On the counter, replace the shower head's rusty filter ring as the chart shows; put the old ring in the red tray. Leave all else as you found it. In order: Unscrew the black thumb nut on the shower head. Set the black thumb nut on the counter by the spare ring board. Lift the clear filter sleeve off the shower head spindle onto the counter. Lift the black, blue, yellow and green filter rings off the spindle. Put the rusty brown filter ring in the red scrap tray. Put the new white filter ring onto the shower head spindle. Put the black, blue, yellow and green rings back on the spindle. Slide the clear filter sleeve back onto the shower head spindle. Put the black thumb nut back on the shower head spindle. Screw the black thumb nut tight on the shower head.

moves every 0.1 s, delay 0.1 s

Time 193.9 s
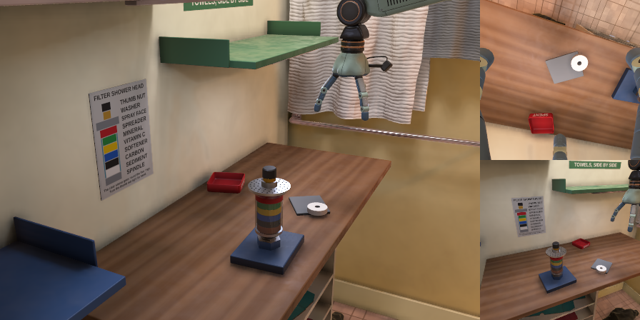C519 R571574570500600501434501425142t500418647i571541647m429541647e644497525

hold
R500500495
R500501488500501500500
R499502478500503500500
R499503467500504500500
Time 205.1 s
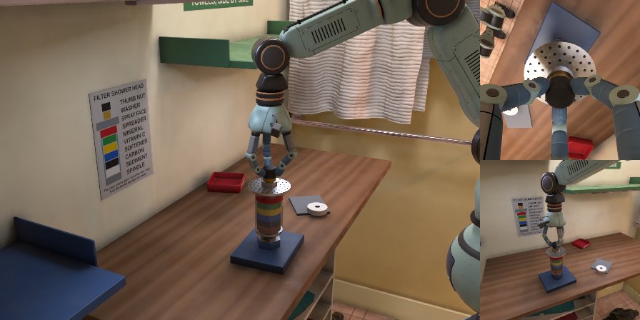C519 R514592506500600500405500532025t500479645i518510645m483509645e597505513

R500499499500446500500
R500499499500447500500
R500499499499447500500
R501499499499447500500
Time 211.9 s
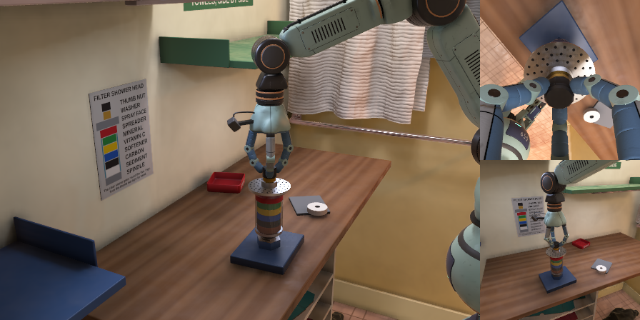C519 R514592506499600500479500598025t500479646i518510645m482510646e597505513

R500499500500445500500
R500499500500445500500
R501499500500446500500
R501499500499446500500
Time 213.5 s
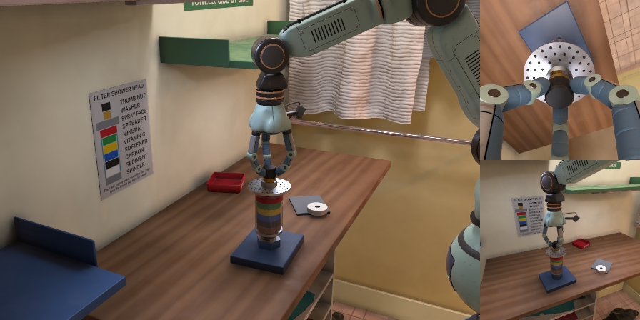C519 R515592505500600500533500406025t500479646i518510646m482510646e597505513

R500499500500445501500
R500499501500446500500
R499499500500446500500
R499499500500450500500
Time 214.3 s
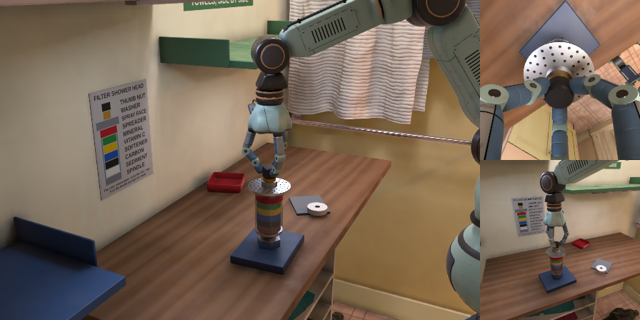C519 R515592506500600501599500488025t500479646i518510646m482510646e597505513

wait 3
R500499500
hold
hold
R500499500499501500500t500505498i494496497m507496497
R500499500500503500500t500501500i499500500m501500500
R500499500500505500500t500498500i502501500m498501500
R500499500500511500500t500496500i503502500m497502500
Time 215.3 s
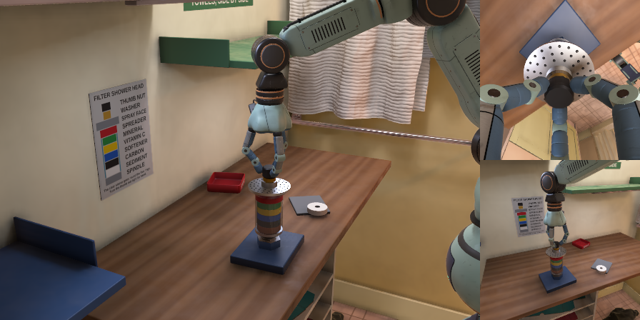C519 R515591506500600500599500485028t500478646i519511646m481511646e597505513

R500499500500528500500t500493500i506504500m494503500
R500500500500545500500t500494500m494503500
R500500500500552500500
R500500500500554500500
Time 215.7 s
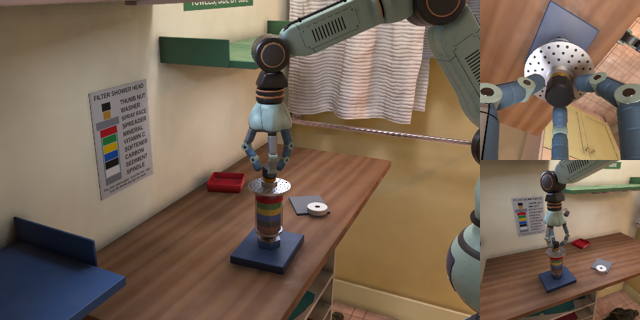C519 R515591506500600500580500440041t500471646i525514646m475514646e598505513

R500500500500556499500
R500500500500555499500
R500500500501555499500
R500500500501555500500
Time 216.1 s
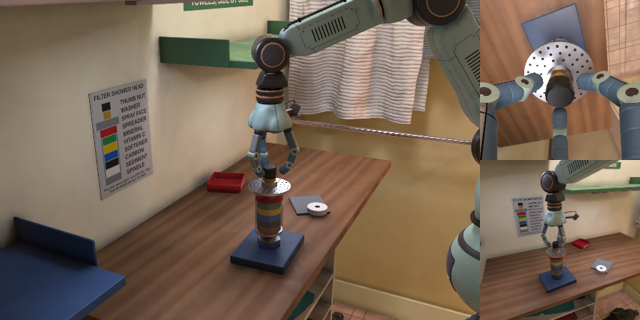C519 R515591506500600500510500401043t500471646i525515646m474515646e597505513

R500500500500554500500
R500500500500554500500
R500500500500554500500
R500500500500554500500
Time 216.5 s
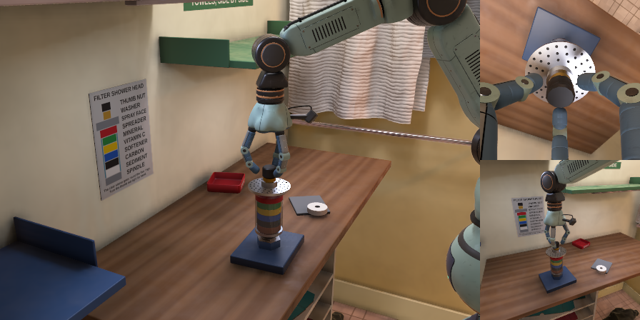C519 R515591506500600500435500424043t500471646i525515646m474515646e598504513

R500500500500555499500
R500500500500555499500
R500500500500554500500
R500500500500555500500
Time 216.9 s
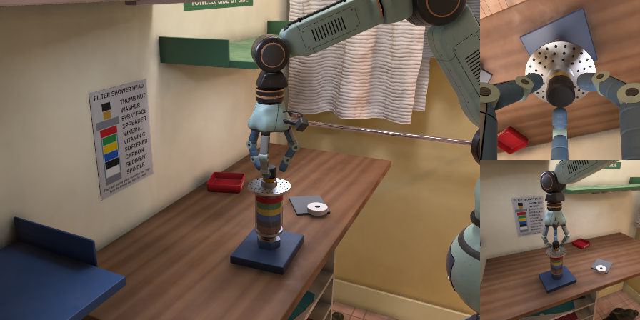C519 R514591506500600500400500497043t500471646i525515646m474515646e598505513

R500500500500554500500
R500500500500555500500
R500500500500555500500
R500500500500555500500
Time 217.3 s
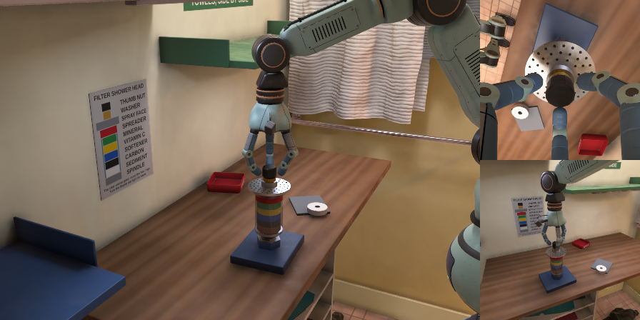C519 R515591506499600500429500570043t500471646i525515646m474515646e598504513

R500500500500555499500
R500500500500554499500
R500500500501555500500
R500500500501555500500
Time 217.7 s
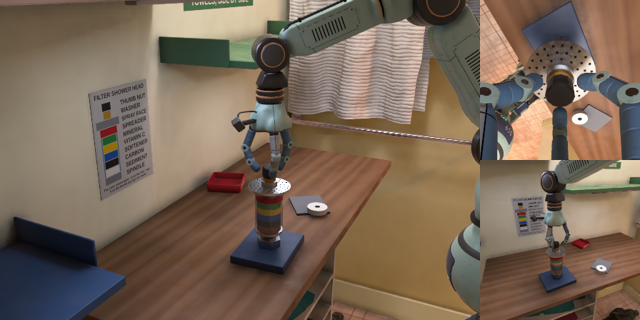C519 R514591506500600500503500600043t500471646i525515646m474515646e598505513

R500500500500554500500
R500500500500555500500
R500500500500555500500
R500500500500551500500
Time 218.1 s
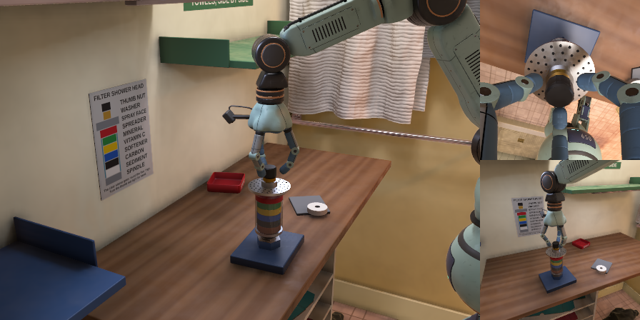C519 R514591506500600500576500565043t500471646i525515646m474515646e598504513

R500500500500531500500
R500500500500511499500
hold
R500500500500500500500
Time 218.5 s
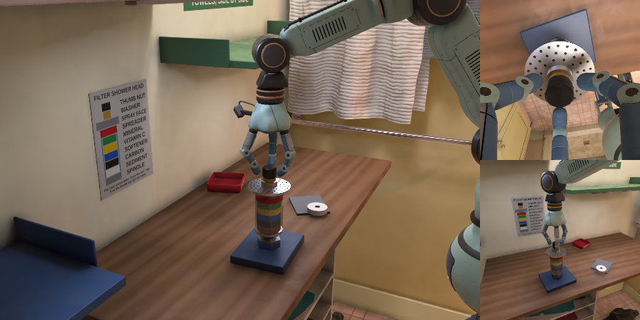C519 R515591506500600500595500532043t500471646i525515646m474515646e597505513

hold
Rt500505500i496497500m505497500
R500500500500499500500t500511500i490494500m510494500
R500500500500498500500t500504500i498499500m503499500
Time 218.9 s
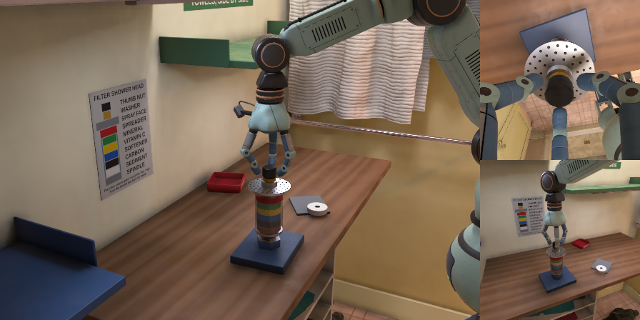C519 R515591506500600500595500532038t500473646i524513646m476513647e597505513

R500500500500497500500t500505498i493496497m507496497
R500500500500497500500t500509496i488493494m513493494
R500500500500495500500t500515493i481489490m519489489
R500500500500489500500t500509496i489494495m513493494
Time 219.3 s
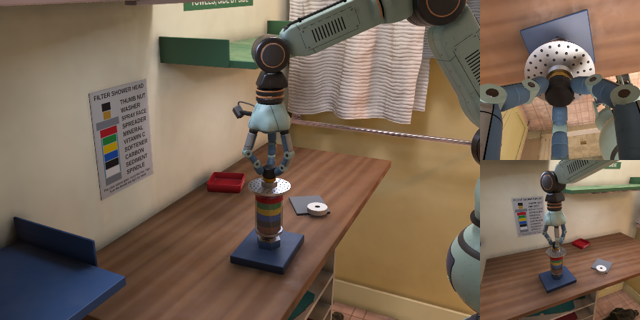C519 R515591506500600500593500536026t500479646i518510645m481511646e597505513

R500499500500472500500
R500499500500455501500
R500499500500448501500t500510496i489493494m513493494
R500499500500445500500t500511495i487491493m515492492
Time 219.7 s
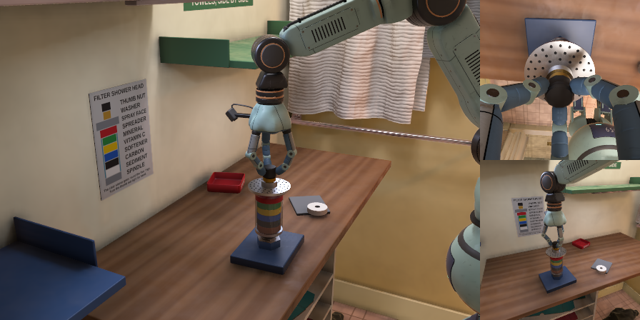C519 R515591506500600500565500576026t500479645i517510645m481510645e598504513

R500499500500445500500t500513494i485490491m517491491
R500499500500445500500t500514494i484490491m518490491
R500499500499446500500
R500499500499445500500
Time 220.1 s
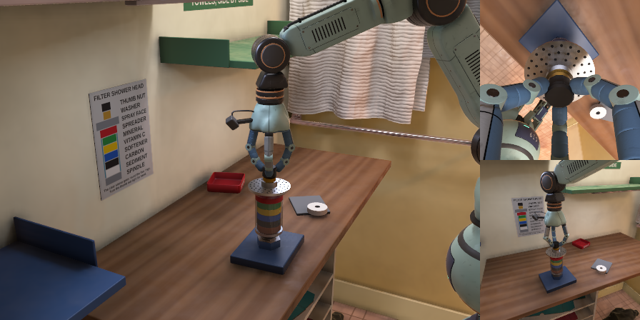C519 R514591506500600501489499599025t500479645i517510645m482510645e597505513

R500499500500446501500
R500499500500445501500
R500499500499446500500
R500499500499446500500
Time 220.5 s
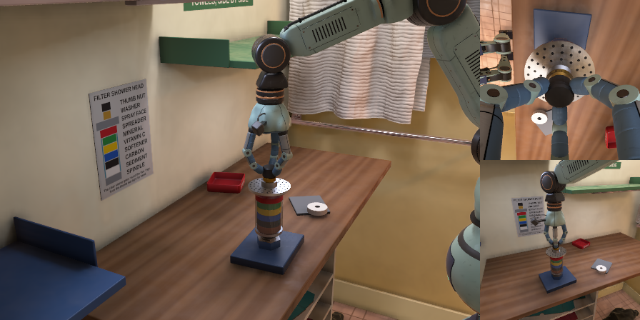C519 R514591506499600500420499560025t500479645i518510645m482510645e597505513

R500499500500445500500
R501498500500445500500
R501498500499445500500
R501499500499446500500
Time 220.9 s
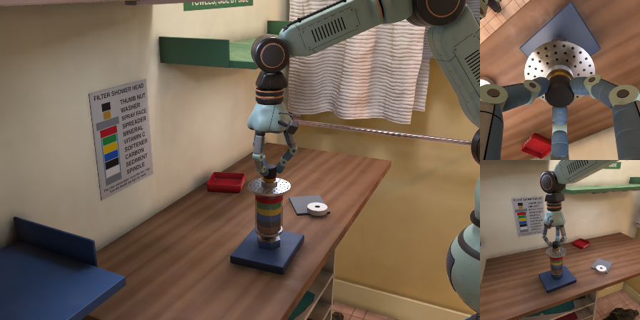C519 R514591505500600500401500483025t500479645i518510645m482510645e597505513

R501499500500445501500
R501498500500445500500
R501498500500446500500
R500499500500445500500
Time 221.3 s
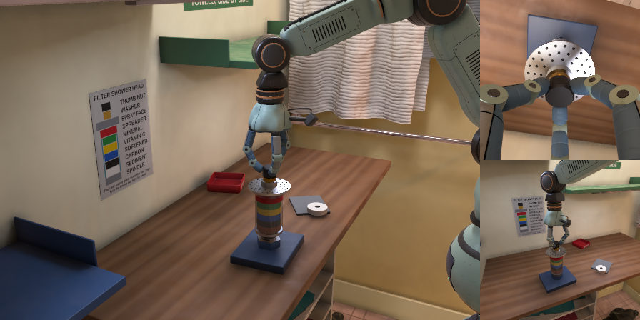C519 R514591505500600500445500417025t500479645i517510645m482510646e598505513

R501498500500445500500
R501498500500446500500
R500498501499445500500
R500498501500446500500
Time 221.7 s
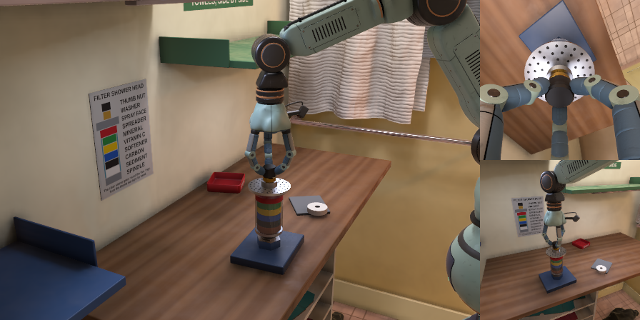C519 R514591505500600500513500401025t500479645i517510645m482510646e598504513

R500498501500445500500
R501498500500445500500
R500498501500445500500
R500498501500449500500
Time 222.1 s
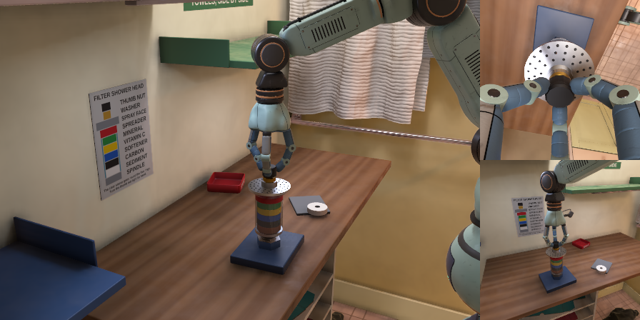C519 R515591505500600500587500450025t500479645i517510645m482510646e597505513

R500498501500468500500
R500498500500488500500
hold
hold
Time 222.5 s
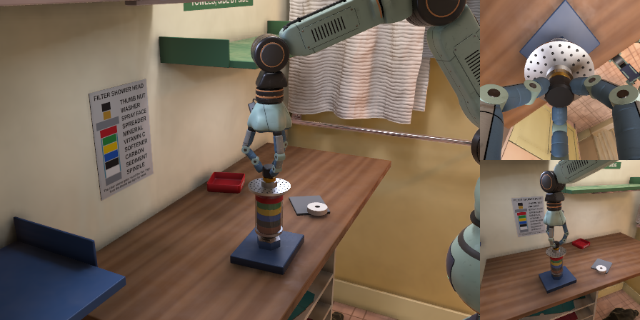C519 R514591505500600500599500487025t500479645i517510645m481510646e597505513

R500498501500502501500t500510496i488491494m514493493
R500498501500503501500t500503499i496497498m505497498
R500498500500505500500t500499500i501501500m499500500
R500499500500511500500t500497500i502502500m497501500
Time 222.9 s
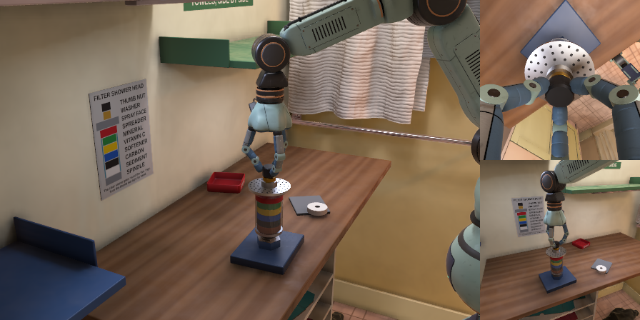C519 R515591506500600500599500484027t500478646i518511646m481511646e598504513

R500499500500528500500t500495500i504503500m496502500
R501500500500545499500t500493500i505503500m494503500
R500501500500553499500t500495500i505503500m496503500
R500501500501555499500i503502501
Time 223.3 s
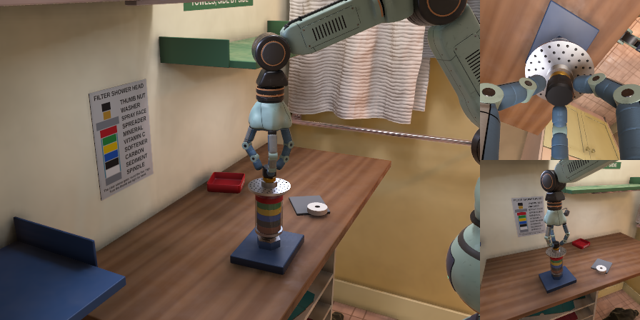C519 R515591506500600500580500440039t500472646i523514646m476514646e598505513

R500500500501555500500i502501501
R500500500500554500500t500499501
R500500500500554500500
R500500500500555499500
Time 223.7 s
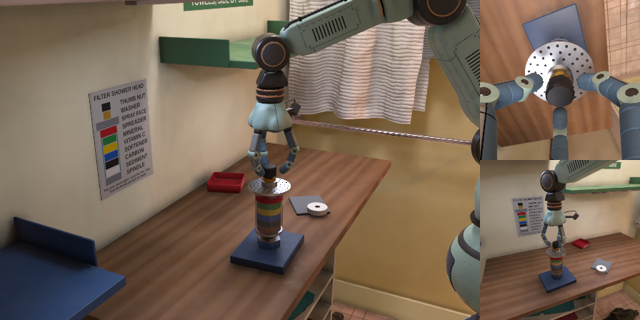C519 R515591506500600500511500401043t500470647i526515647m475515646e598504513

R500500500500555499500
R500500500500555500500
R500500500500555500500
R500500500500554500500
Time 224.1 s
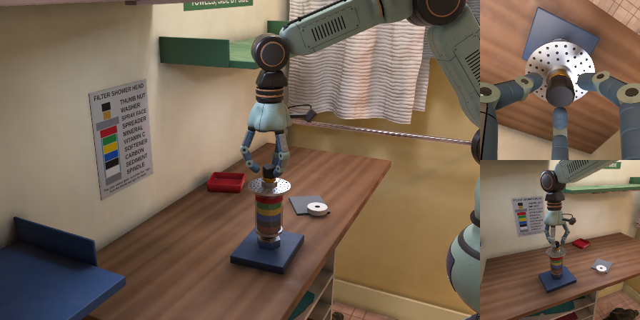C519 R514591506500600500442500419044t500470647i526515647m475515646e598504513

R500501501500555499500
R500500500500555499500
R500500500500555500500
R500500500501555500500
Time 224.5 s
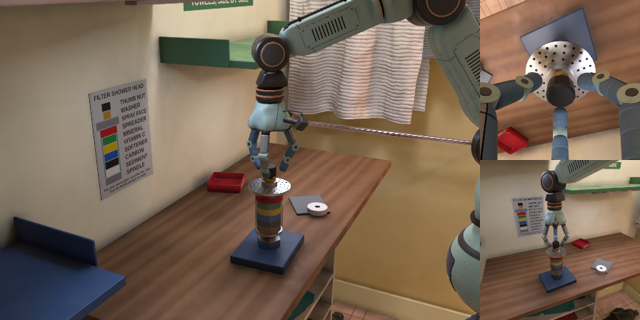C519 R514591506500600500400500496044t500470647i526515647m475515646e598504513

R500500500501555500500
R500500500500554500500
R500500500500554500500
R500500500500555500500
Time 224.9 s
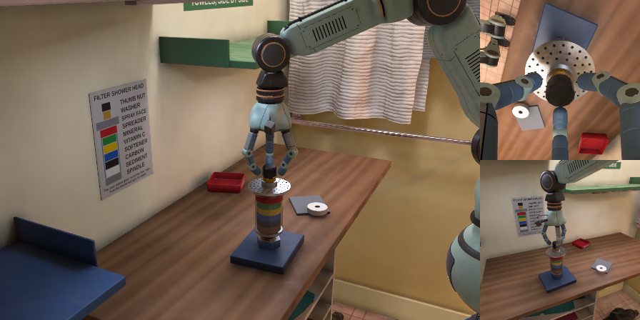C519 R514591506499600500429499570044t500470647i526515647m475515646e598504513

R500500500500555500500
R500500500500555500500
R500500500500555500500
R500500500500554500500
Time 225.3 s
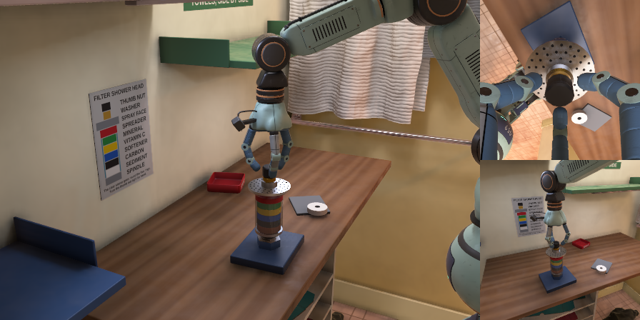C519 R514591506499600500503500600044t500470647i526515647m475515646e598504513

R500500500500555500500
R500500500500554499500
R500500500500554499500
R500501500500551500500
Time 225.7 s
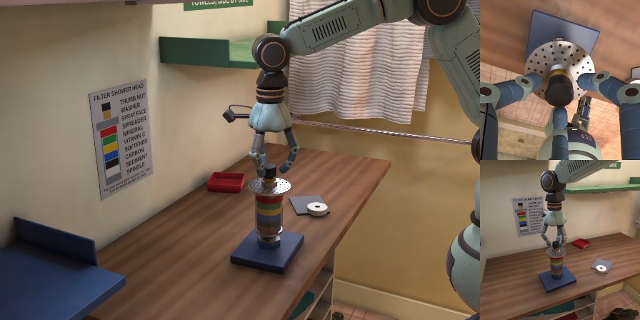C519 R514591506500600500575500566044t500470647i526515647m475515646e597505513

R500500500501532500500
R500500500501511500500
R500500500500502500500
hold
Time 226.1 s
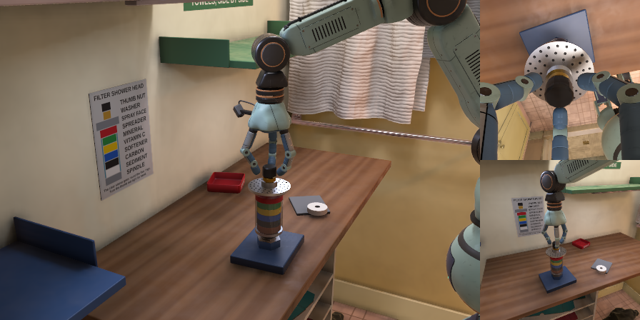C519 R514591506500600501595500532044t500470647i526515647m475515646e598505513

R500500500t500507500i495497500m504497501
R500500500500499500500t500512500i490494500m509494501
R500500500500498500500t500506500i495497500m505497500
R500500500500497500500t500505498i493496497m507496497
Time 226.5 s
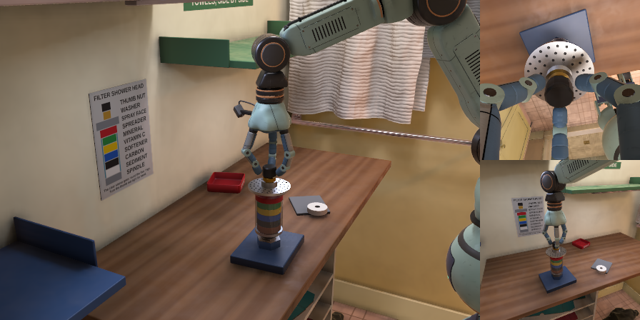C519 R514591506500600500595500533034t500476647i522513647m478513647e598505513

R500500500500497500500t500510495i489493494m512493494
R500500500500495500500t500516492i482489490m518490490
R501499500500489500500m518490490
R501499500500472500500
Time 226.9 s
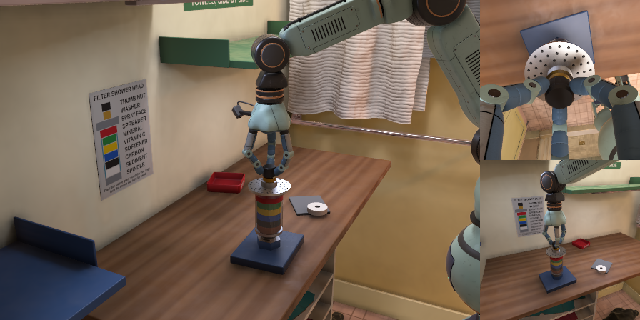C519 R514591506500600500592500540025t500479646i517510645m482510646e597505513

R500499500500455500500t500512495i487493493m514492492
R500499500500447500500t500514494i485492492m516491491
R501499500500445500500t500515493i484491491m517490490
R501498500499445500500
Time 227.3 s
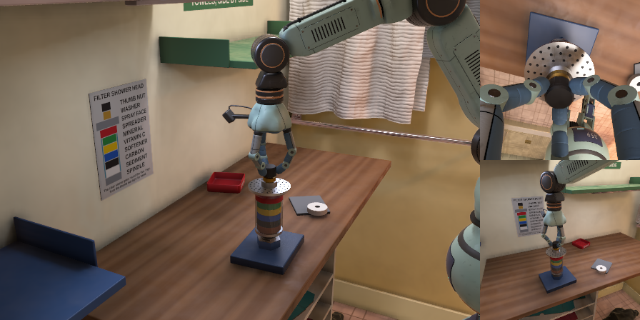C519 R514591506500600501549500587025t500479646i517510645m482510646e597505513

R501498500499445500500
R501498500500445501500
R501498500500445501500
R501498500500446500500
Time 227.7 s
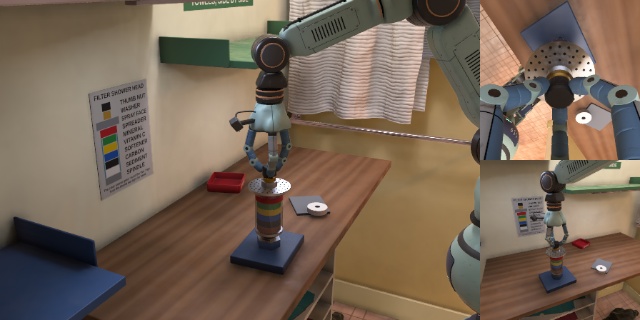C519 R514591505499600500479500598025t500479646i517509645m482510646e598504513

R501498500500446500500
R501498500500446500500
R501498501500445500500
R500498501500446500500
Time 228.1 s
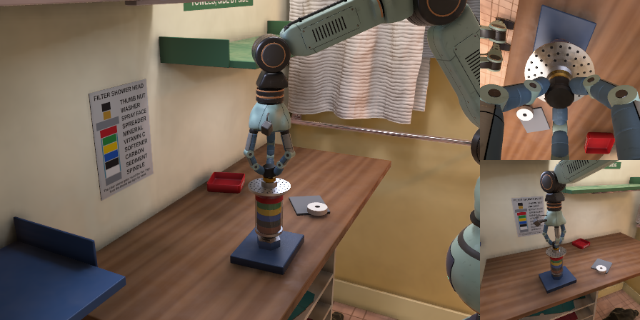C519 R514591505499600500409499542025t500479646i517510645m482511646e598504513

R500498501500446500500
R500498501500445500500
R500498501500445500500i483492491m516489491
R500498501499446500500
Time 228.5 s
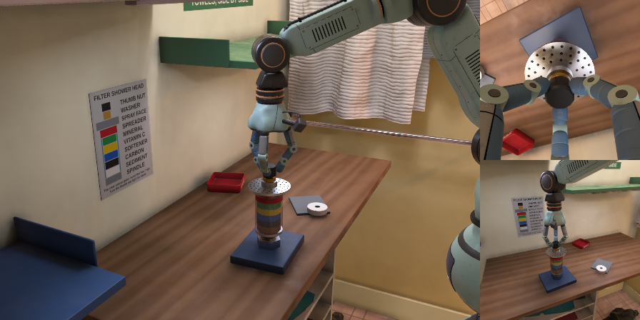C519 R514591505500600500407500463025t500479646i517509645m482510646e597505513

R500498501499445500500
R500498501500445501500
R500498500500445501500
R500498500500445500500
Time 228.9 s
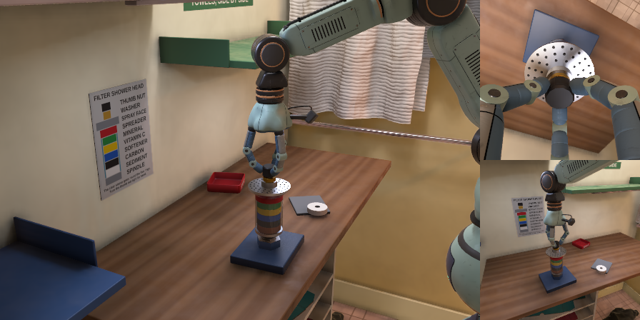C519 R515591505500600500463500407025t500479646i517510645m481510646e598504513

R500498500500445500500
R500498500500445501500
R500498500499446501500
R500498500500446500500
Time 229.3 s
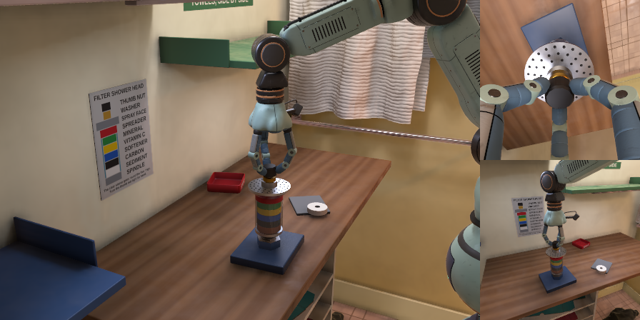C519 R515591506500600500543500410025t500479646i516510645m481510646e598504513

R500498500500445500500
R500498500500446500500
R500498500499449500500
R500498499500468500500
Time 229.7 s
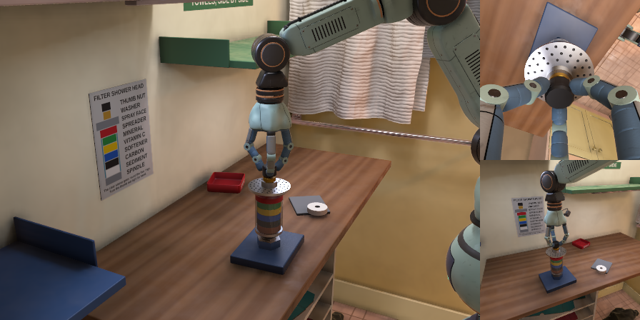C519 R514591506500600500595500469025t500479646i516510645m481510646e597505513

hold
hold
Rt500514493i484490490
Rt500511495i488492493m513492493
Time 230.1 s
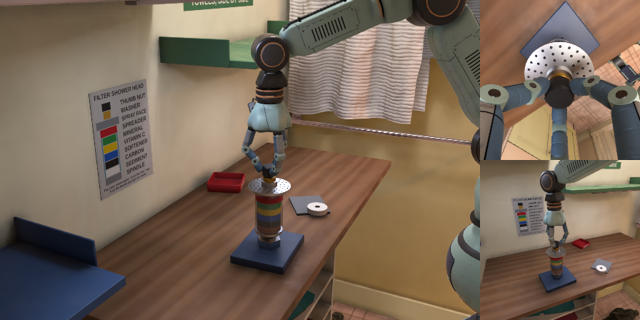C519 R514591506500600501599500487025t500479646i516510645m481510646e597505513

R501498500499501500500t500504499i496498498m505497498
R500498500499502500500t500499500i501501500m499500500
R500498500500505500500t500497500i502502500m497501500
R500498500501511500500t500495500i503503500m496502500
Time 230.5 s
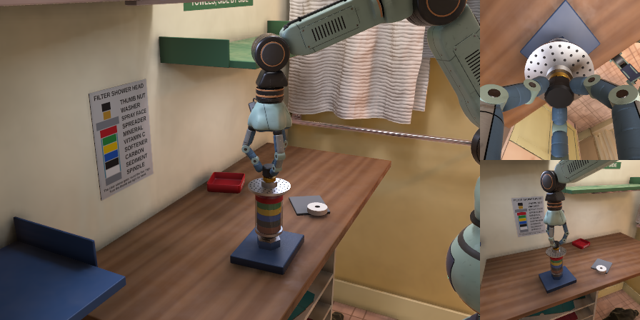C519 R514591506500600500599500485029t500477646i519511646m480511646e598504513

R500499500500528500500t500493500i507504500m494503500
R500501500500545500500t500495500
R501501500500553499500i504502501m497502500
R501500500500555499500
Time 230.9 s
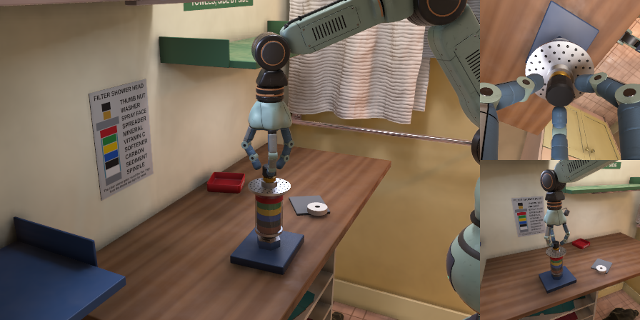C519 R514590506500600500580500440042t500471646i525514646m474514646e598504513

R500500500500555500500
R500500500501554500500
R500500500500554499500
R500500500500555499500
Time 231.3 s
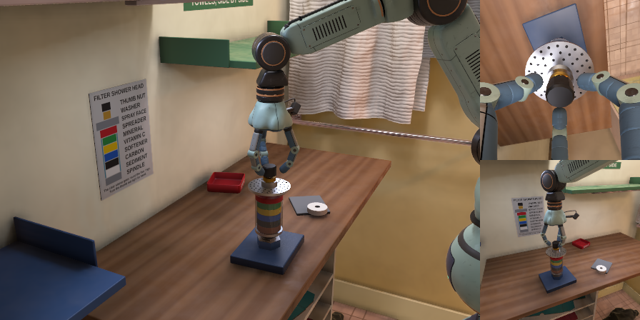C519 R515590506500600500511500401043t500471646i525515647m474515646e598504513

R500500500500555500500
R500500500500555500500
R500500500500554500500
R500501500500554499500
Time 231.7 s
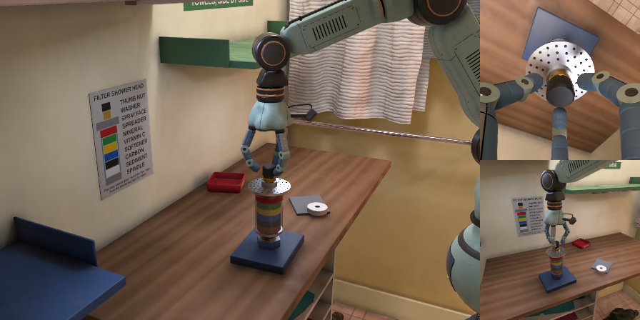C519 R515590506500600500442499418043t500471646i525515647m474515646e598504513

R500501500500555499500
R500500500501556500500
R500500500501554500500
R500500500500555500500
